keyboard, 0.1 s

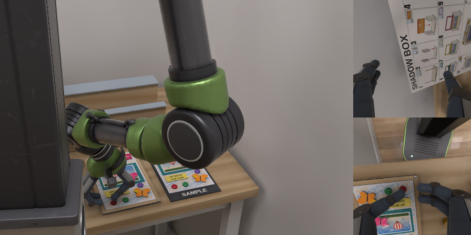R -132 728 806, -5 100 -2, -93 -5 -37, 22, tips 0 -22 133, 12 17 131, -12 17 131. L -710 455 1053, -31 71 63, 1 66 -75, 126, tips 0 75 145, 12 -74 147, -12 -74 147. Camera 740, 3 51 86, 100 -5 0

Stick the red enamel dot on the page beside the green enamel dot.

R> thumb 0 2 -2
